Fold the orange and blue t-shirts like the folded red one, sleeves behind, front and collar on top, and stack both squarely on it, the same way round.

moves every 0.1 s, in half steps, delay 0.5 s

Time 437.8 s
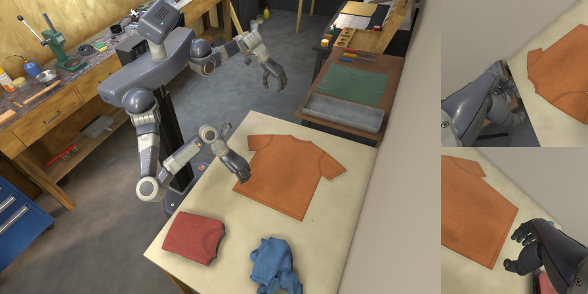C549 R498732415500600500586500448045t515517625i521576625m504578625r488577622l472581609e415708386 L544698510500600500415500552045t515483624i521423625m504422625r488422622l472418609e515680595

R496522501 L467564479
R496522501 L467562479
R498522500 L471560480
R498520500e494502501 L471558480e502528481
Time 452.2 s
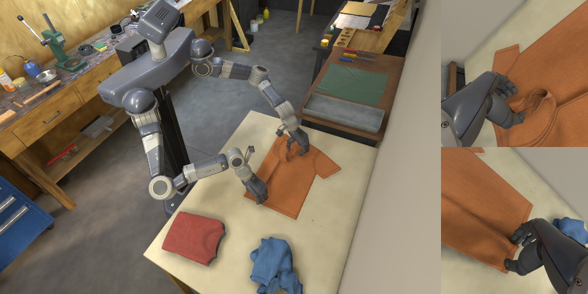C549 R514757405488599507584514448043t515518624i521576625m504575625r488575622l472578609e424712390 L568757461487599508415485551042t515482624i521425625m504425625r487424622l472423609e531703547

hold
R498498500500500498500
hold
hold
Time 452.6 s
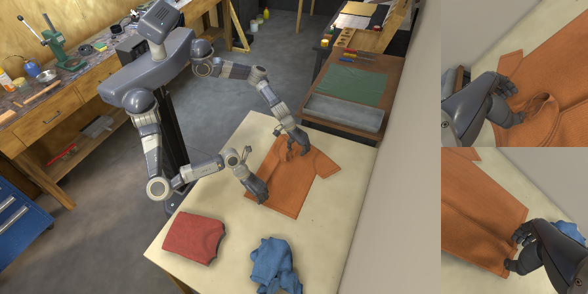C549 R516757404497600502585503448042t515518624i521575625m504575625r488576622l472578609e421714390 L569757460497600502414496551042t515482624i521425625m504425625r487424622l472423609e530705550

R506498499 L507498494
R513498493 L516498490
R518496490 L523498485498500500500
R520494488 L527496484e507486478
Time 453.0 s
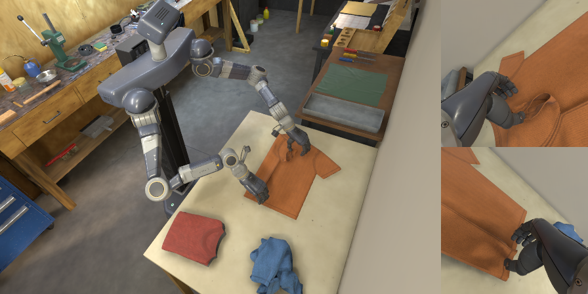C549 R516757404500600500585500448042t515518624i521575625m504575625r488576622l472578609e419715390 L570757460500600501414499551042t515482624i521425625m504425625r487424622l472423609e530706551

R522490487 L527492482
R522488487500500500500 L527492482500502498500
R520488488 L527490482
R520486488500500498500 L527486484498500498500
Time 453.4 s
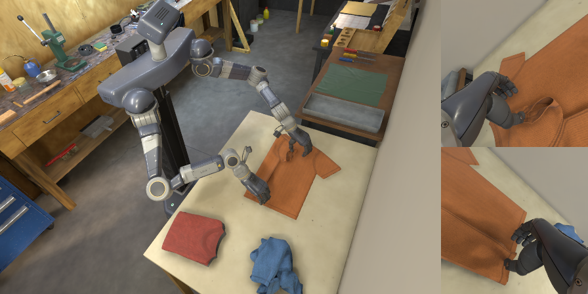C549 R518757402500600500585500448042t515518624i521575625m504575625r488576622l472578609e420714390 L572757459500600501414499552042t515482624i521425625m504425625r487424622l472423609e530705550

R518482490 L523482485
R514482491498500498500 L519478486499500496500
R513484493498500498500e513484495 L516478488
R509486494 L512482491498500498500
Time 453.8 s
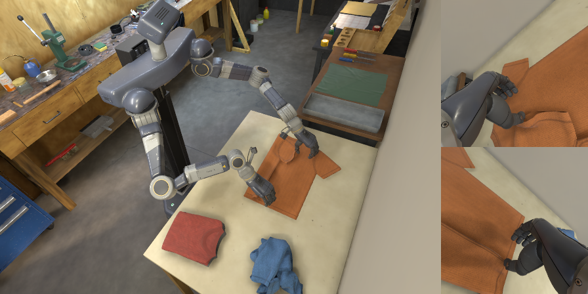C549 R523755399500600500586500448042t515518624i521575625m504575625r488576622l472578609e425712390 L579756454500600500415500552042t515482624i521425625m504425625r487424622l472423609e532703545

R503490497500500498500 L505488495
hold
hold
hold
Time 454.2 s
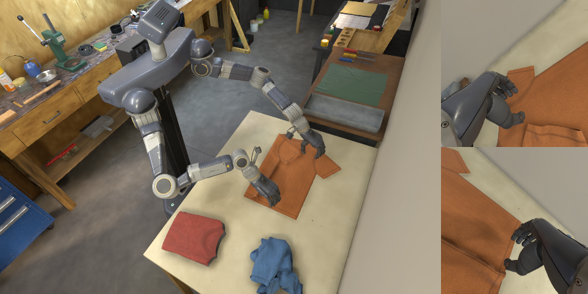C549 R528751397501600499586499448042t515518624i521575625m504575625r488576622l472578609e428710390 L584752451501600499415501552042t515482624i521425625m504425625r487424622l472423609e533700540

hold
B507500500
B519500500
B531500500
R507506496 B539500500
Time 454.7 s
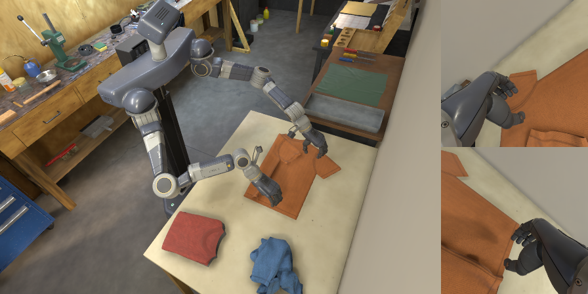C549 R529750396502600499586498448042t515518624i521575625m504575625r488576622l472578609e429708389 L586750450501600498415502552042t515482624i521425625m504425625r487424622l472423609e533699538

B541500500
B537500500
B528500500
L491490506500500498500 B516500500
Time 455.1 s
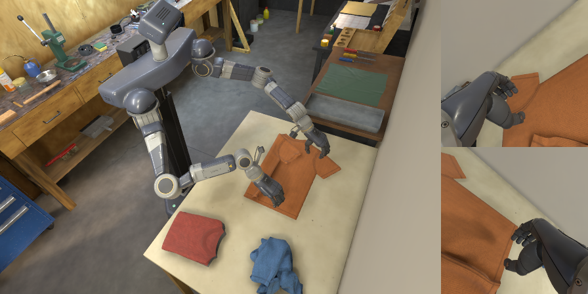C549 R532749394502600499586497448042t515518624i521575625m504575625r488576622l472578609e432708387 L589749447502600498415503552042t515482624i521425625m504425625r487424622l472423609e536699536

hold
hold
hold
hold
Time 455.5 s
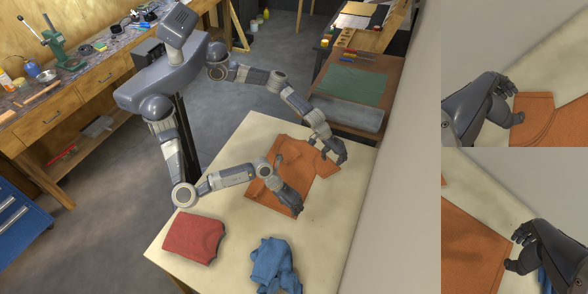C549 R549751384501600499586498448042t515518624i521575625m504575625r488576622l472578609e447708378 L606751437501600499415502552042t515482624i521425625m504425625r487424622l472423609e551699527

hold
hold
hold
hold
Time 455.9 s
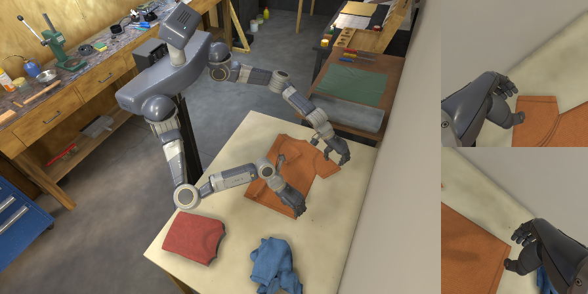C549 R549749384502600499586498448042t515518624i521575625m504575625r488576622l472578609e450708376 L606749437502600498415502552042t515482624i521425625m504425625r487424622l472423609e554699526

hold
hold
R500510500 L500510500
R500522500 L500522500
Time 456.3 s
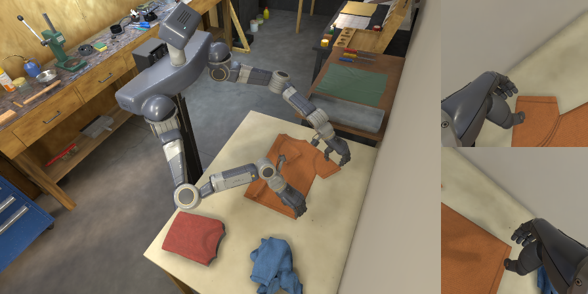C549 R550750383502600499586498448042t515518624i521575625m504575625r488576622l472578609e450708376 L607750436502600499415502552042t515482624i521425625m504425625r487424622l472423609e554699525

R500530500 L500530500
R500532500 L500532502
R500530500 L500530502
R500524500 L500524502
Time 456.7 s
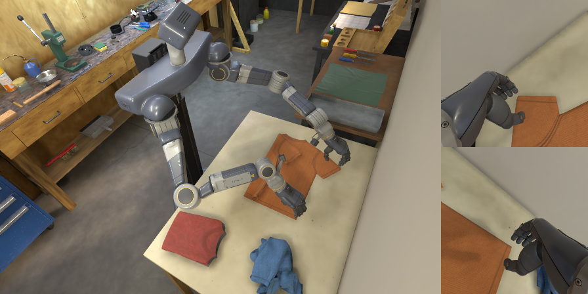C549 R550750383502600499586498448042t515518624i521575625m504575625r488576622l472578609e450708376 L607750437502600499415502552042t515482624i521425625m504425625r487424622l472423609e554699525

R500512500 L498514500
hold
R498500502
L498498502
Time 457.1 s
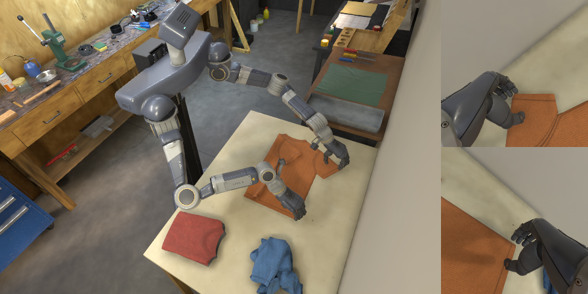C549 R550757383502600499586498448042t515518624i521575625m504575625r488576622l472578609e450711378 L607757437502600499415502552042t515482624i521425625m504425625r487424622l472423609e553702524

hold
R498498500
hold
hold
L498500500
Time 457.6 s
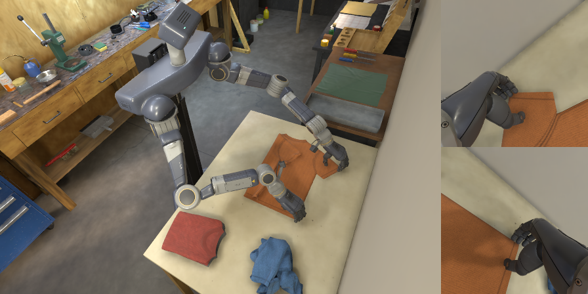C549 R551760383502600499586498448042t515518624i521575625m504575625r488576622l472578609e450713379 L608760436502600499415502552042t515482624i521425625m504425625r487424622l472423609e552704524

R498502500
R498506500 L498502500
R498506502 L498502502
R498506502 L498502502
R498506500 L498502502
R498508500 L498502500
L498502500
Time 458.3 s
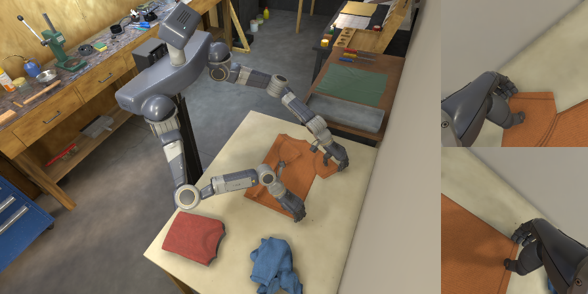C549 R551760383502600499586498448042t515518624i521575625m504575625r488576622l472578609e450713379 L608760436502600499415502552042t515482624i521425625m504425625r487424622l472423609e552704524

hold
L500502500
hold
Rt501501500
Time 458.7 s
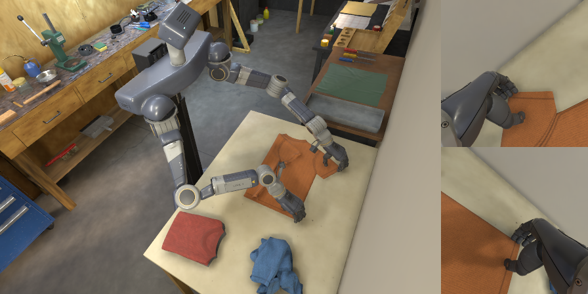C549 R551761383502600499586498448042t515518624i521575625m504575625r488576622l472578609e449713379 L608760437502600498415502552042t515482624i521425625m504425625r487424622l472423609e552704524

hold
hold
Lt500500501
R498506500t500505500i500495500m500495500r500495500l500495500 Lt500495500i500505500m500504500r500506500l500506500
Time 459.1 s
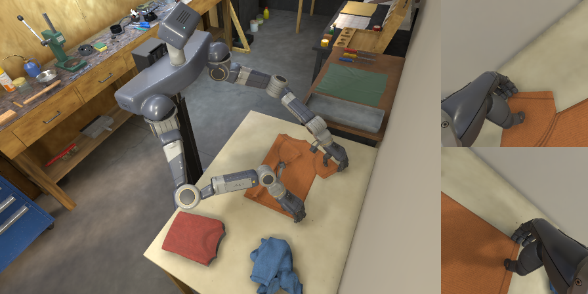C549 R551761383502600499586498448043t515518624i521575625m504575625r488576622l472578609e450713379 L608761437502600499415502552042t515482624i521425625m504425625r487424622l472423609e552704523

L498504500
Ri500495500m500495500r500495500l500495500 Lt500495500i500505500m500504500r500506500
Rt500504500i500495500m500495500r500495500l500495500 Lt500495500i500505500m500504500r500506500l500505500
R498504500t500504500i500495500m500495500r500495500l500495500 Li500505500m500504500r500506500l500505500
Rt500505500i500495500m500495500r500494500l500495500 Lt501495500i500505500m500504500r500506500l500505500
R500506500t500505500i500495500m500495500r500494500l500495500 L500506502t501494500i500505500m500504500r500506500l501505500
Rt500505500i500495500m500495500r500494500l500495500 Lt501494500i500505500m500504500r500506500l501505500
Rt500506500i500494500m500495500r500494500l500495500 Lt500493500i500505500m500504500r500506500l500505500
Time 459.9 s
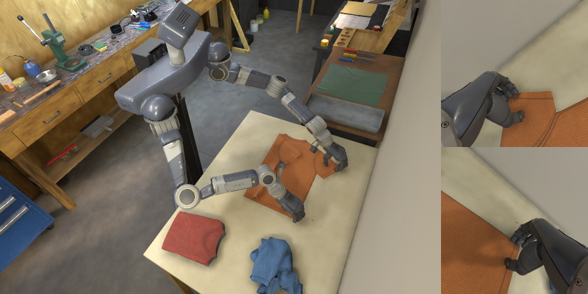C549 R550761383502600499586498448036t515520624i521571625m504571625r488571622l472573609e450713379 L607761437502600499415502552036t515480624i521429625m504428625r487430622l472428609e552704523

Rt501506500i500494500m500495500r500494500l500495500 Lt500493499i500505500m500504500r500506499l500505500
Rt501506500i500494500m500495500r500494500l500495500 Lt500493499i500505500m500504500r500506499l500505500
Rt501507500i500494500m500495500r500494500l500495500 L500504500t500493500i500505500m500504501r500506500l500505500
Rt500507500i500494500m500495500r500494500l500495500 L498504500i500506500m500504500r500505500l500505500
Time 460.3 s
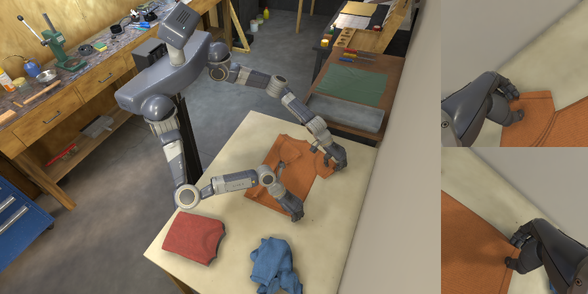C549 R550761383502600499586498448027t515522624i521565626m504565625r488564622l472567609e450713379 L607761437502600499415502552028t515477625i521435625m504433625r487437622l472434609e552704523

Rt500507500i500494500m500495500r500494500l501495500 Lt500495500i500506500m500505500r500505500l500505500
R498506500t500508500i500493499m500495500r500494499l501495500 Lt501493500i500506500m500505500r500505500l500505500
Rt500508499i500494498m500494499l500495500 Lt501492499i500506499m500505500l500505500
R498506500t500505499m500494499l500495500 L500506500t501492499i500506498m500505500l500505500
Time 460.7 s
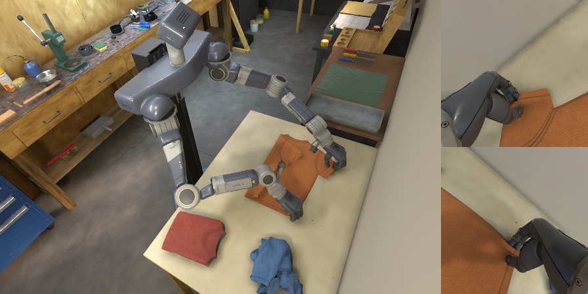C549 R551761383502600499586498448017t515526625i521558626m504558625r488557622l472561609e450713379 L608761437502600499415502552016t515471624i521441626m504438625r487445621l472440609e552704523

Rt501515496i499494498m500497499r500499500l500496500 Lt500492500m500505500
Rt503530488i498487494m500494496 Lt500497499m500505500
Rt506543478i498479489m501491494 L498506502m500506500
Rt506543477i496477488m501490494 Lt502483495i499507498m500503498
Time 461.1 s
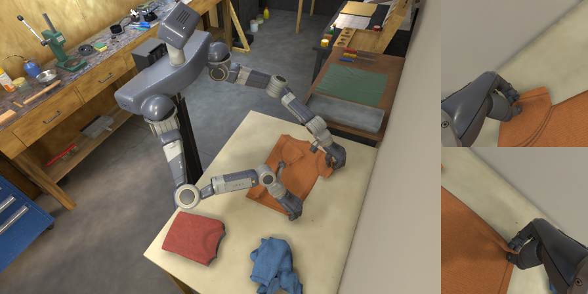C549 R551761383502600499586498448006t515532625i521552626m504553626r488549622l473554609e450713379 L607761437502600499415502552006t514466625i521447626m504444625r487451622l472447609e552704523

Ri494480489m501489494 Lt504468487i498514494m501506496
R498506500i496478488 Lt506455477i497521490m501509494
Lt507456475i497523488m501511493
hold
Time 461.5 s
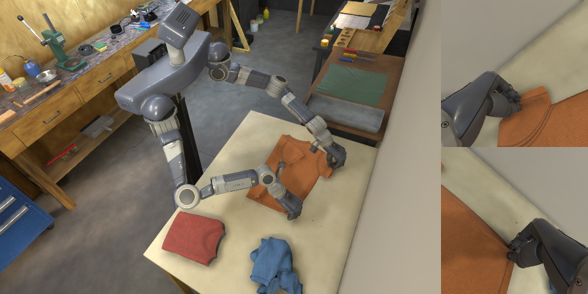C549 R550761383502600499586498448000t515535625i522549625m504549625r488547621l472549609e450713379 L608760436502600498415502552000t514464626i522449625m504449626r487453622l472451609e552704523

R498508498 Li497524488
L500506502t507457476m502511494
L500508502
hold
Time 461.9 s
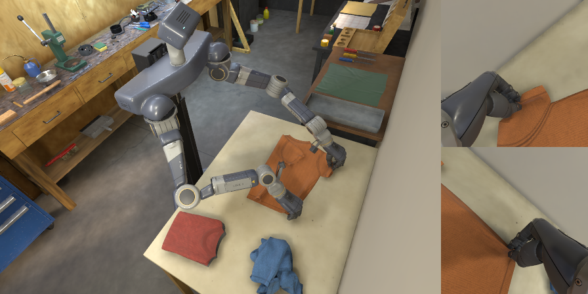C549 R551761383502600499586498448000t513538624i521549625m504550625r488547621l472549609e450714379 L607761436502600498415502552000t514462625i522449626m504450626r487453622l472452609e552704523

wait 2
R498510498
hold
R498508498
hold
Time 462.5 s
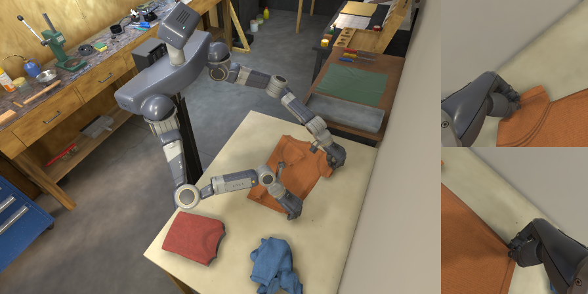C549 R551761383502600499586498448000t513538624i521549625m504550625r488547621l472549609e450714379 L607761436502600498415503552000t514460625i521448626m503450625r487453622l472452609e552704523

hold
L498506502
hold
hold
L500508502
hold
hold
hold
hold
R498510498
hold
hold
hold
R498508498
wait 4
R498506498498500498500 L497498503500500498500
R496504501497500497500 L495490505499498496500
R494500501497502497500 L493482506499498496500
R494498501497502497500 L489476506497500495500
R492494502497500495500 L485472507497500495500
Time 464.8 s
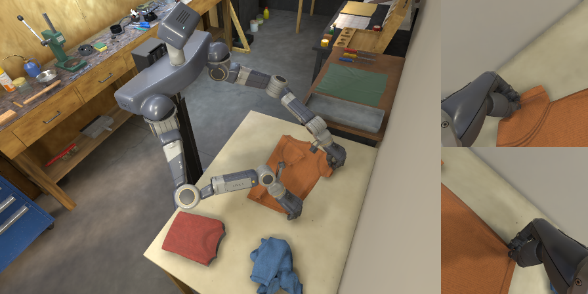C549 R551761383502600499586498448000t513538624i522549625m504550625r488547621l472549609e450714379 L608761436502600498415503552000t514460625i521448626m503450625r487453622l472452609e552704523

R493492504496500493500 L484472510497500495500
R493490506496500493500 L484472510497500495500
R493488504497500495500 L482474512497500495500
R493488504497500495500 L478472513496500493500
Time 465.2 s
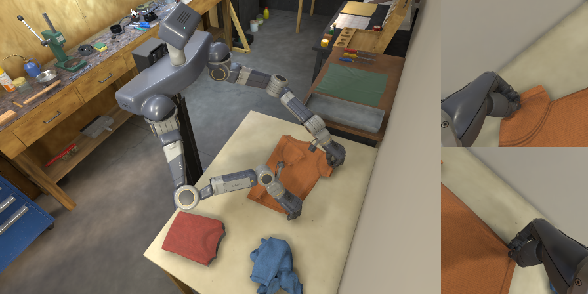C549 R550761383504600497585495448000t513538624i522549625m504550625r488547621l472549609e449714379 L607758437504600498414505551000t514460625i521448626m503450625r487453622l472452609e552704525

R491490506494500493500 L473472516496500493500e500498527
R489490506494500493500 L469472519496500493500
R489490506496500493500 L467472519496500493500
R489492506496500493500 L465476520496500493500
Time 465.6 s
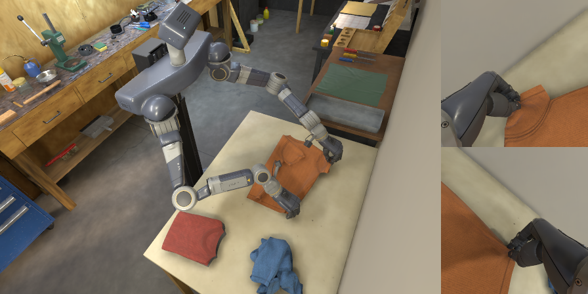C549 R549759384509599495585490448000t513538624i522549625m504550625r488547621l472549609e446716380 L604752439509599495415510551000t514460625i521448626m503450625r487453622l472452609e552705530

R489492506494500491500 L464480522496500493500
R487492507494500491500 L460484523494500493500
R487492507494500493500 L458486525494500493500e486512532
R487494507494500493500 L458490525496500493500e486510532
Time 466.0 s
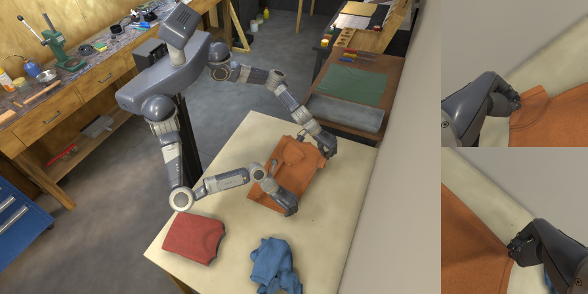C549 R548757384514599491584484449000t513538624i522549625m504551625r488547621l472549609e443718380 L598746442515599492415517551000t514460625i521448626m503450625r487453622l472452609e551705537

R487498507496500491500 L458498525496500493500e482518531
R488500509496500491500e481510506 L458502525496502493500e476524530
R487500507494500493500 L458504525496500493500e473524528
R487498507494500493500 L460506523496500491500e473524526
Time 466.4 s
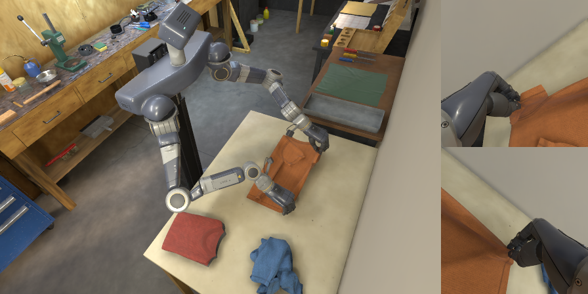C549 R546755385520597487583476449000t513538624i522549625m504551625r488547621l472549609e439720381 L590742447520597488417524550000t514460625i521448626m503450625r487453622l472452609e549708544

R487500507496500493500 L462508523494500491500e473524526
R489502506496500493500 L464512522494500493500
R489502506494500491500 L467516519496500493500
R489504506494500491500 L471520519496500493500
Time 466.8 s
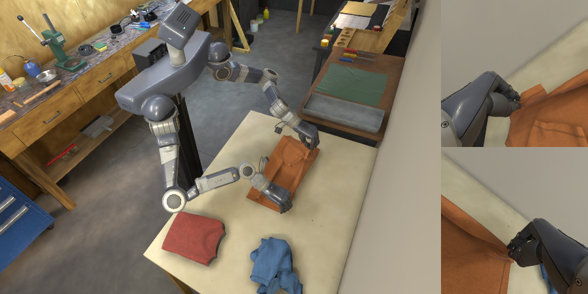C549 R544755387526595484581469450000t513538624i522549625m504551625r488547621l472549609e434723383 L581741453526595485419530549000t514460625i521448626m503450625r487453622l472452609e544712551

R491506504496500493500 L473522516497500495500
R493506504497500495500 L476522513497500495500
R493506504497500495500 L480524512496500493500
R495506503496500493500 L484524512497500495500
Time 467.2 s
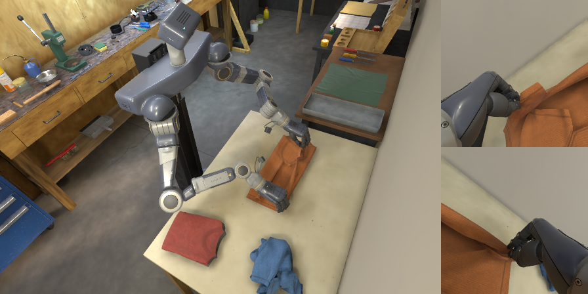C549 R542755388532593481579463452000t513538624i522549625m504551625r488547621l472549609e430726385 L574744457532593481421538548000t514460625i521448626m503449625r487453622l472452609e538718558

R495504503496500493500 L486522509497500495500
R495506503497500495500 L487522507497500495500
R495506503497500497500 L489520506497500495500
R497506503497500497500 L491520506497500497500
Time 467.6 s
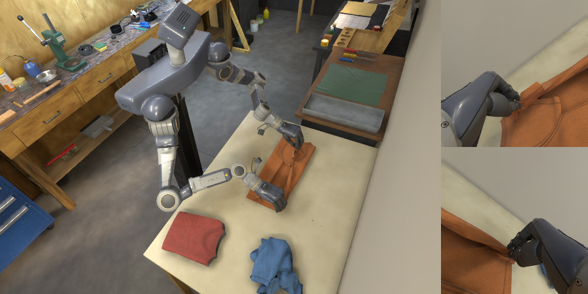C549 R540756389536590478577457453000t513538624i522549625m504551625r488547621l472549609e426729388 L568749460537590478423543547000t514459625i521448626m503449625r487453622l472452609e530723562

R496504501497500497500 L493518504497500497500
L495510503
R498500500500500498500
hold
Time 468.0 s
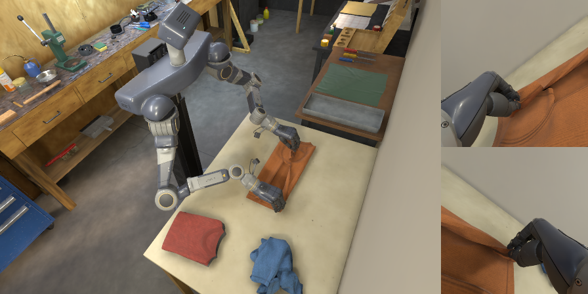C549 R539757390541588475575452454000t513538624i522549625m504551626r488547621l472549609e423732392 L566754462541588476425547545000t514459625i521447626m503449625r487453622l472452609e524726565

hold
hold
hold
hold
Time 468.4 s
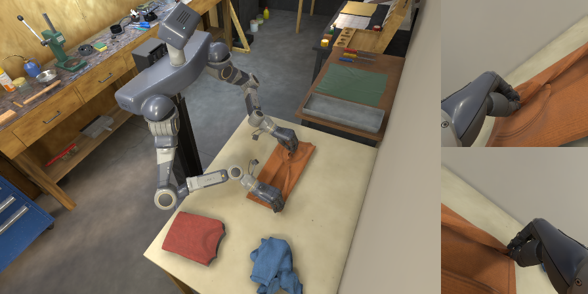C549 R539758390542587474574450455000t513538624i522549625m504551626r488547621l472549609e422733393 L565757463543587475426550545000t514459625i521447626m503449625r487453622l472452609e521728567

R496500501501500504500 L498498500503500503500
R494498501504500507500t506532484i498483491m501493495r499504501l499504501 L496498501506500507500t506466482i498519491m501507496r500496500l499496501e516490499
R495496503506500509500t503509495i499503499m500508499r499515502l498514502 L495496503506500509500t503491495i499500498m501492499r500489501l498485502
R495496503506500511500t502485501i500519501m500517500r499525501l499522501 L495496503506500511500t502516500i500483500m501479500r498474500l499477501
R493496504507500513500t502478501i500523500m500521500r500523499l500520500 L493496504507500513500t501524500i500479499r500479500l501478499
R491496506509500514500t502474501i500523499m501519500r501515499l502515498 L493496504507500513500t501528500i500478498m501483500r501487499l502487499
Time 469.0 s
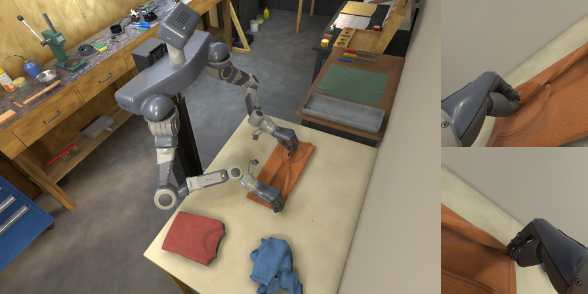C549 R539758390542587474574450455000t513538624i522549625m504551626r488547621l472549609e421733394 L565757463542587475425549545000t514459625i521447626m503449625r487453622l472452609e521728567

R493496506509500514500t501488500i500512499m500510500r501507499l501509498 L493496504509500512500t500514500i500489499m500492500r501492499l502492499
R493496506509500514500t500497500i500504500m500503500l501505499 L493496506509500514500t500503500i500497500
R491496504509500514500i500499500 L493496506509500514500r500496500
R491496504507500515500e518478478 L493496504509502514500
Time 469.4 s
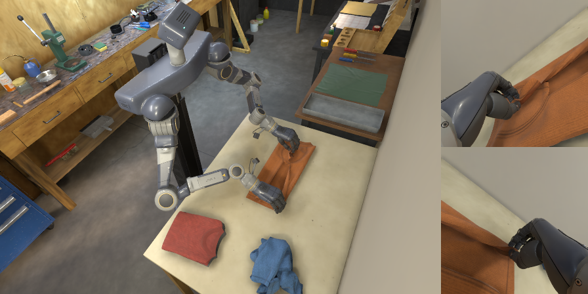C549 R538758390535591478578458453012t514535623i521560626m504562625r486565623l471566611e423731391 L564756463535591479422541547011t515464624i521439626m504436625r486436622l470434611e524725566

R493496506507500515500t500501500i500499500 L493496504509502514500
R493496506509500512500 L493496504507500515500
R493496504509500512500 L495496503507498513500
R493498504507500513500 L495496503506500511500
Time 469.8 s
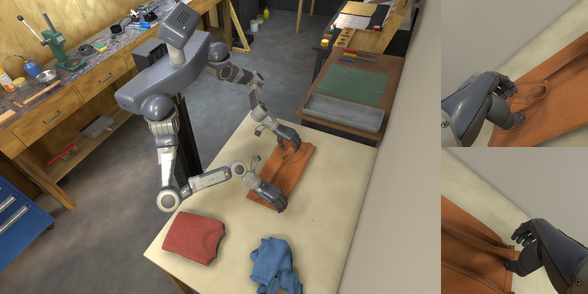C549 R536758392525596485582471450044t515517624i521577625m504576625r487576622l472578609e427728387 L562756464525596485418529549044t515483624i521424625m504425625r487425621l473423610e528724564

R495496503506498509500 L495496503506500509500
R495496503506498507500 L495498503506500507500
L496498501
L498498500500500502500
